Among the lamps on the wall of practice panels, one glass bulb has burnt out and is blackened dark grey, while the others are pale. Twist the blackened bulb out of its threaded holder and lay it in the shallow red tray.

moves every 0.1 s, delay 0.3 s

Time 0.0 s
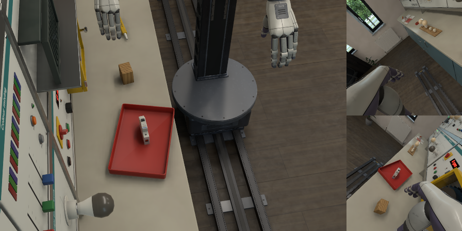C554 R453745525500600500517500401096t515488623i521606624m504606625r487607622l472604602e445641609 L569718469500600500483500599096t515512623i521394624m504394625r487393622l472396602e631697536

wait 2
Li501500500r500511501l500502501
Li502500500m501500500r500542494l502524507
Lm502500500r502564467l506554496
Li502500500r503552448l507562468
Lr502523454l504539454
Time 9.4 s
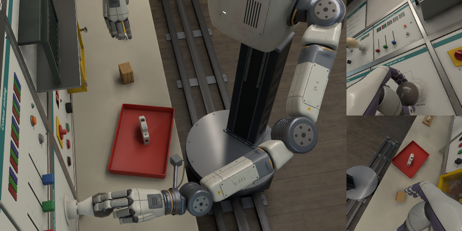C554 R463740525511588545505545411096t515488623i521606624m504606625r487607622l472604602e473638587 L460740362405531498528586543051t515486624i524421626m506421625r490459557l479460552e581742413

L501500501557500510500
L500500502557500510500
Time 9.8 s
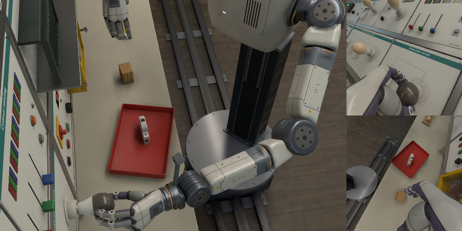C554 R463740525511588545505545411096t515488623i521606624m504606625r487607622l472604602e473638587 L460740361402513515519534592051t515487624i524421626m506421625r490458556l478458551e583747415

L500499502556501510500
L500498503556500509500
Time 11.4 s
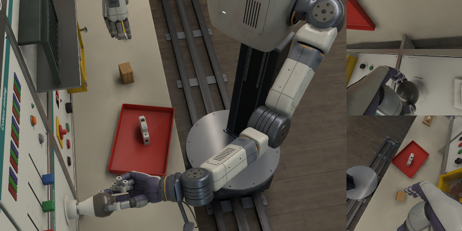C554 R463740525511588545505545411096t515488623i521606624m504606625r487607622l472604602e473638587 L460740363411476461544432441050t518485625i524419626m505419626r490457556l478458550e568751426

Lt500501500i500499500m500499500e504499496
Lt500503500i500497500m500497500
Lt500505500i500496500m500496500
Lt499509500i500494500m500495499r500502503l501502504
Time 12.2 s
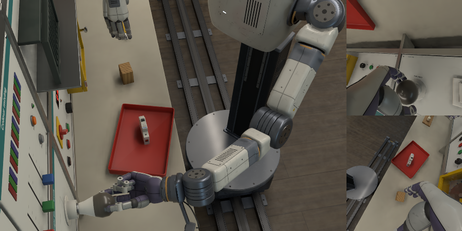C554 R464740525511588545505545411096t515488623i521606624m504606625r487607622l472604602e473638587 L461739362411475461545432442062t517490625i524412626m506412626r490457556l478459551e569751425

L497503499480500496500r500500502l501501503
L497503499466500494500r500500502
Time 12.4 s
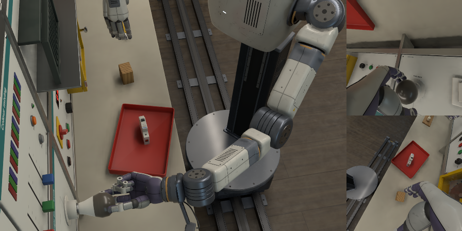C554 R464740525511588545505545411096t515488623i521606624m504606625r487607622l472604602e473638587 L461739362411475461545432442069t516494625i524409626m506410625r490460560l478460554e569751425

L499502497455500493500i500501500r500500502
L500501497447500491500r500500502
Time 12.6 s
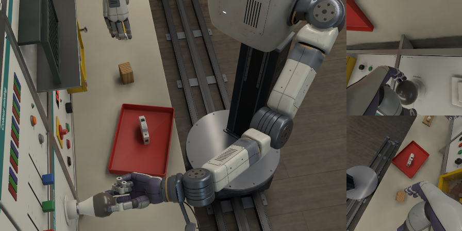C554 R464740525511588545505545411096t515488623i521606624m504606625r487607622l472604602e473638587 L461739362411474462544429445067t515494625i524411626m506411625r490459563l478461556e569751425

L501500496444500491500l500499501
L501500497443500490500
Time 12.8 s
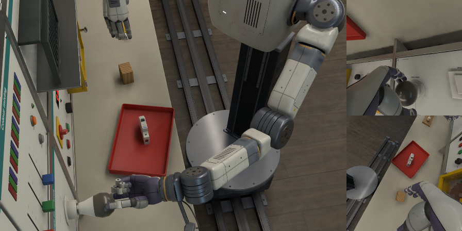C554 R463740525511588545505545411096t515488623i521606624m504606625r487607622l472604602e473638587 L460740362410470468541418461067t515494625i524412626m507412625r490459564l479462558e570751425

L501499497443500490500e515502494
L501498497442500490500
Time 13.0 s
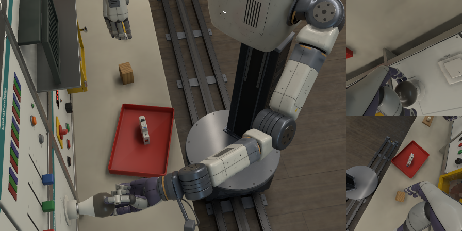C554 R463740525511588545505545411096t515488623i521606624m504606625r487607622l472604602e473638587 L460740362408466479536407492066t515494625i524412626m507412625r490459565l479461559e572752424

L501498497442500491500
L500497498443500491500
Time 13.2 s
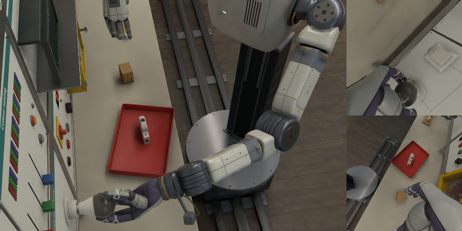C554 R464740525511588545505545411096t515488623i521606624m504606625r487607622l472604602e473638587 L460740362406467492530409528066t515494625i524412626m507412625r490459566l479461560e575753424

L500497499444500491500
L500496499443499490500
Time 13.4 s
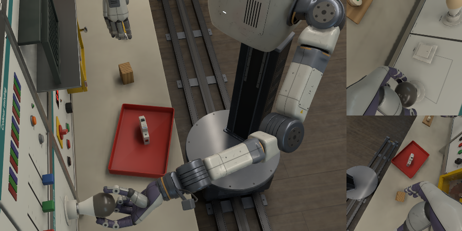C554 R463740525511588545505545411096t515488623i521606624m504606625r487607622l472604602e473638587 L460740362404473505524425561066t515494625i524412626m507412625r490459566l479461560e578753422

L500496499443499491500
L500496500443500491500
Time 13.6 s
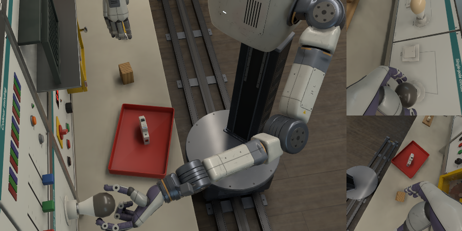C554 R464740525511588545505545411096t515488623i521606624m504606625r487607622l472604602e473638587 L460740362403482514521452585066t515494625i524412626m507412625r490459566l479461560e580753421

L500497501444500491500
L500497502443500490500
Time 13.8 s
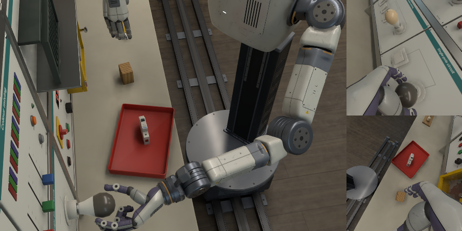C554 R463740525511588545505545411096t515488623i521606624m504606625r487607622l472604602e473638587 L460739362402495518518486597066t515494625i524412626m507412625r490459566l479461560e582751419

L500498502445500491500
L500497502453500492500
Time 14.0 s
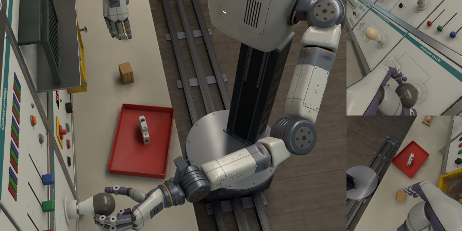C554 R464740525511588545505545411096t515488623i521606624m504606625r487607622l472604602e473638587 L460739361402508517518524595066t515494625i524412626m507412625r490459566l479461560e583748416

L499499503464500494500e496496499
L500499501479500497500
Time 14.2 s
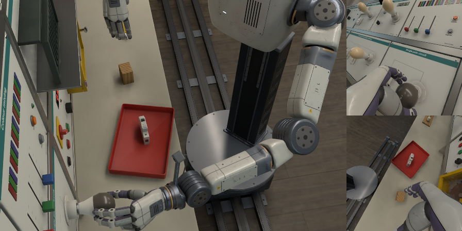C554 R464740525511588545505545411096t515488623i521606624m504606625r487607622l472604602e473638587 L460739362403521511521557580066t515494625i524412626m507412625r490459566l479461560e583745414

hold
hold
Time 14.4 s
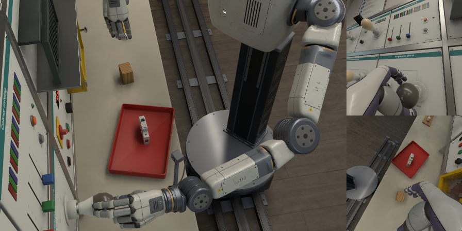C554 R464740525511588545505545411096t515488623i521606624m504606625r487607622l472604602e473638587 L460739362404529502525579556066t515494625i524412626m507412625r490459566l479461560e583743413

L500500500
hold
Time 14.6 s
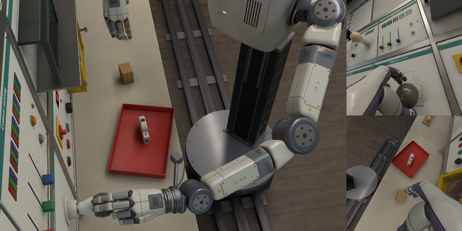C554 R464740525511588545505545411096t515488623i521606624m504606625r487607622l472604602e473638587 L460739362405532497528587541066t515494625i524412626m507412625r490459566l479461560e582743413

Lt500496500i500504500m500505500
hold
Li500504500m500505500
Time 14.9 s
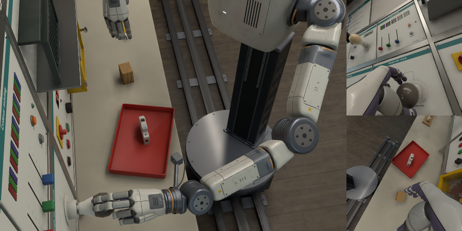C554 R464740525511588545505545411096t515488623i521606624m504606625r487607622l472604602e473638587 L460739362405531497527587541066t515494625i524412626m507412625r490459566l479461560e582743413

Lt500502500i500504500m500505500
Lt500502500i500504500m500505500
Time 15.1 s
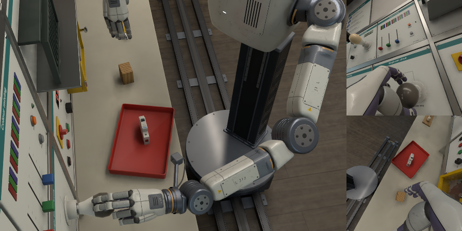C554 R464740525511588545505545411096t515488623i521606624m504606625r487607622l472604602e473638587 L460739362405531497527587541063t515492625i524414626m507414626r490459566l479461560e582743413

Li500505500m500505500
Li500505500m500505500
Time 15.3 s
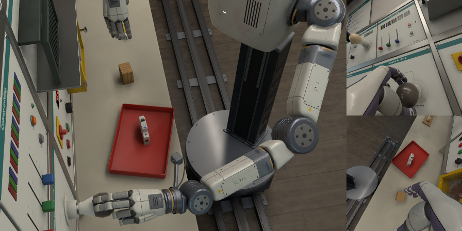C554 R463740525511588545505545411096t515488623i521606624m504606625r487607622l472604602e473638587 L460739362405531497527587541060t515492625i524417626m506417626r490459566l479461560e582743413

Li500505500m500505500
Li500506500m500500499
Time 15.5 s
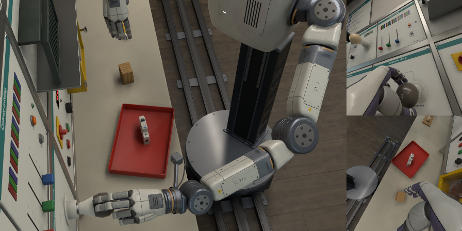C554 R464740525511588545505545411096t515488623i521606624m504606625r487607622l472604602e473638587 L460739362405531497527587541057t515493625i524420626m506421626r490459566l479461560e582743413

Lt500499500i500501500m500501500
Lt500491500i499504499m500505499r500500499l500500499
Lt501483499i499508498m500509498r500500497l500500497
Lt501479498i499511498m500511497l501500497
Lr500500497
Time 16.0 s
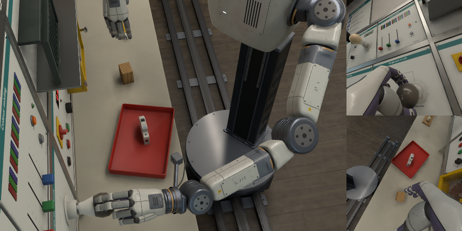C554 R464740525511588545505545411096t515488623i521606624m504606625r487607622l472604602e473638587 L460739362405531497527587541055t515493625i524423626m506422626r490459566l479461560e582743413

L500500500505500500500t501479498i499512498m499513497r500500497l501499498
L500500499514500502500l500500498
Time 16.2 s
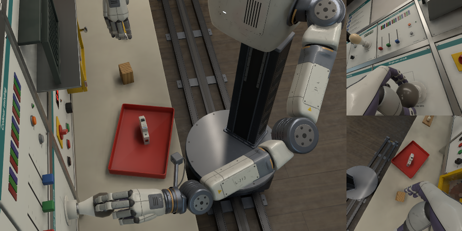C554 R464740525511588545505545411096t515488623i521606624m504606625r487607622l472604602e473638587 L460739362405531497527587541052t515491625i524424625m506423625r490459564l479461558e582743413

L500501499528500505500r500500497l500500498
L501502498540500507500m500512497r500500497l500500498
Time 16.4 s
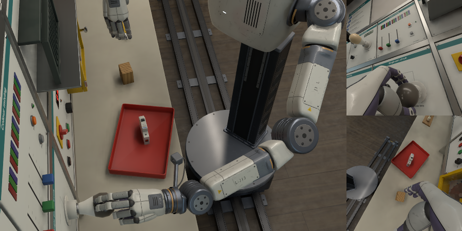C554 R464740525511588545505545411096t515488623i521606624m504606625r487607622l472604602e473638587 L460739362405531497527587541052t515491625i524424625m507424625r490460563l479461557e582743413

L501502498549500508500
L500503499555500509500r500499497l500499498
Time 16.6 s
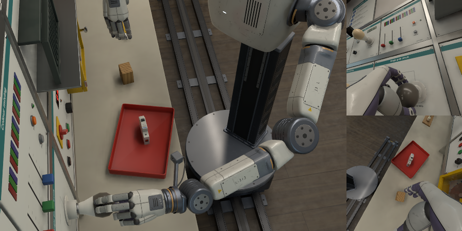C554 R464740525511588545505545411096t515488623i521606624m504606625r487607622l472604602e473638587 L460739362405530501526582551051t515491625i524424625m506424625r490460561l479460555e582743413

L500503500557500510500
L500503501557501510500
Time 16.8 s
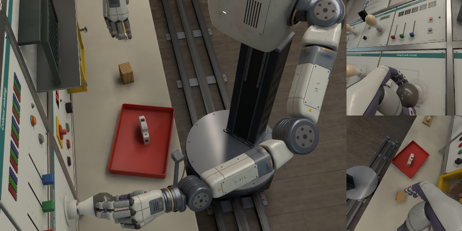C554 R464740525511588545505545411096t515488623i521606624m504606625r487607622l472604602e473638587 L461739361403524508522565573051t514491625i524424625m506424625r490460559l479460554e583745414

L500502502557501510500t503479498r500499499l500499498
L500502502557500510500e491514514
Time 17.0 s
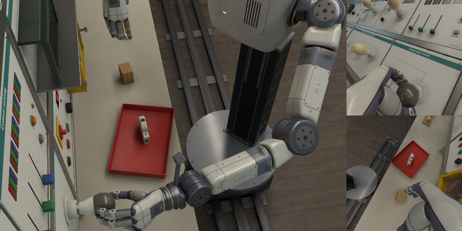C554 R463740525511588545505545411096t515488623i521606624m504606625r487607622l472604602e473638587 L461739361402513515519535592051t514491625i524425625m506424625r490459558l479460553e584747415

L500501503557500509500
L500500504557500509500r499499499
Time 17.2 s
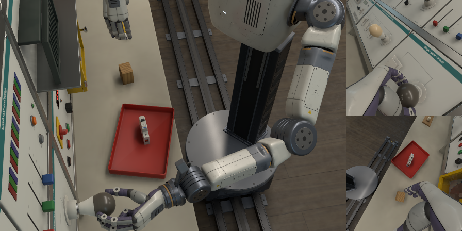C554 R463740525511588545505545411096t515488623i521606624m504606625r487607622l472604602e473638587 L461740361402499518518499598051t514491625i524425625m506424626r490459557l478459552e583749417

L499499504557500510500
L499498504556500510500e491497501
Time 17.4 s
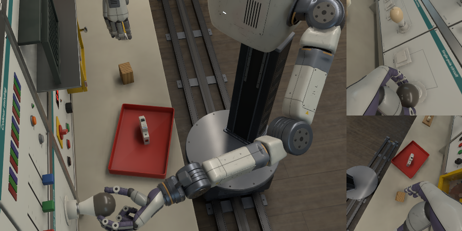C554 R463740525511588545505545411096t515488623i521606624m504606625r487607622l472604602e473638587 L461740361402486515519462591051t515491625i524425625m506424626r490458557l478458551e582752419

L500497504556500510500e495492496
L501496504557500510500e494492497
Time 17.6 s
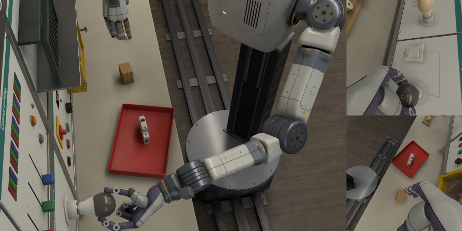C554 R463740525511588545505545411096t515488623i521606624m504606625r487607622l472604602e473638587 L461741361403476507522432570051t514491625i524424625m506424626r490458556l478458551e579754422

L501496504557500510500e489495502
L501495503557500511500e488495503
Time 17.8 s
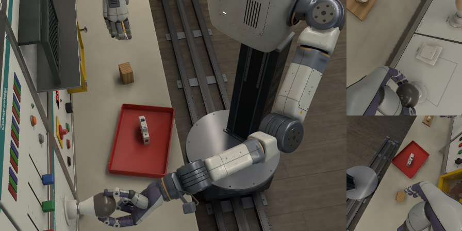C554 R463740525511588545505545411096t515488623i521606624m504606625r487607622l472604602e474638587 L461741362405469496527412539051t514490625i524424625m506424626r489457556l478458551e577754423

L502494502552500510500
L502494501542500508500
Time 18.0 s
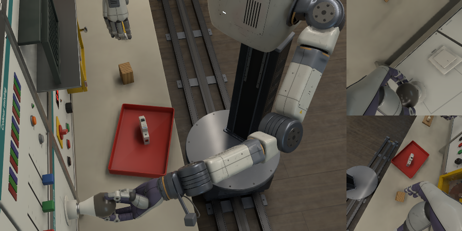C554 R463740525511588545505545411096t515488623i521606624m504606625r487607622l472604602e474638587 L461741362407467483533406504051t514490625i524424625m506423626r489457556l478458551e576753423

L501498500529500505500
L500500500
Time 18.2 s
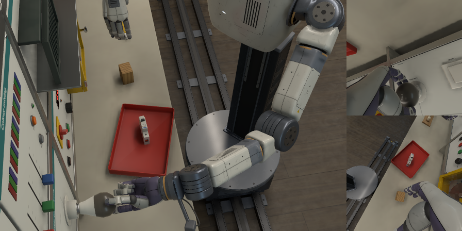C554 R463740525511588545505545411096t515488623i521606624m504606625r487607622l472604602e473638587 L461741363410469471540414468051t515490625i524424625m506424626r489457556l478458551e574752423

hold
hold
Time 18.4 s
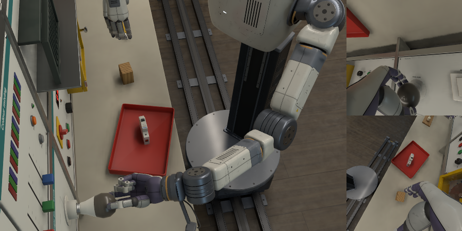C554 R464740525511588545505545411096t515488623i521606624m504606625r487607622l472604602e473638587 L462739363411473463543427447050t516490625i524425625m506425625r489457556l478458551e572751424

hold
L506500500
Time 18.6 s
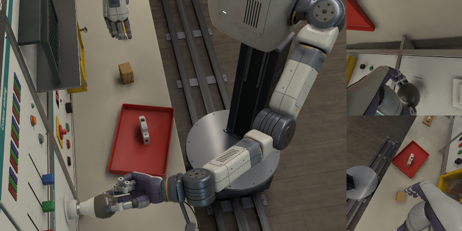C554 R463740525511588545505545411096t515488623i521606624m504606625r487607622l472604602e473638587 L461740363411475461544432442049t516490625i524425625m506426625r489457556l478458551e571751424

L513500502
L521502505498500499500
L527502509493500497500
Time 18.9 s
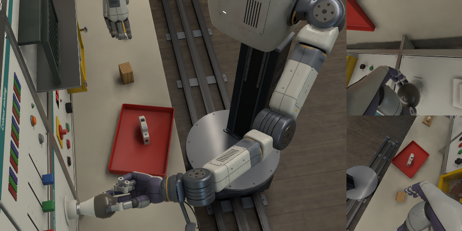C554 R464740525511588545505545411096t515488623i521606624m504606625r487607622l472604602e473638587 L462740363411475461544432442049t516490625i524425625m506426625r489457556l478458551e571751424

L530504517482501492500t500480497i498511498m500509497
L530506526472503488500
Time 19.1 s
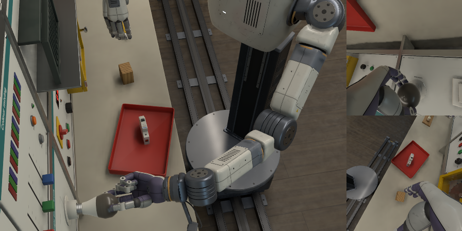C554 R463740525511588545505545411096t515488623i521606624m504606625r487607622l472604602e473638587 L464740363411475461544432442049t516490625i524425625m506426625r489457556l478458551e573752424

L525509534464505484500
L519511539460507483500e531513503
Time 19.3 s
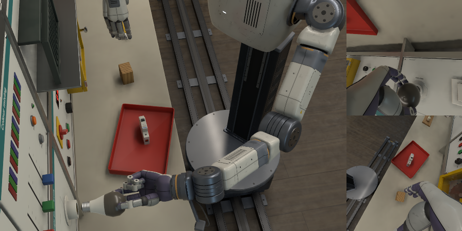C554 R463740525511588545505545411096t515488623i521606624m504606625r487607622l472604602e473638587 L469740365411475462543429445049t516490625i524425625m506426625r489457556l478458551e578756424

L512511541459509483500e515517513
L508511542460510483500e509515514
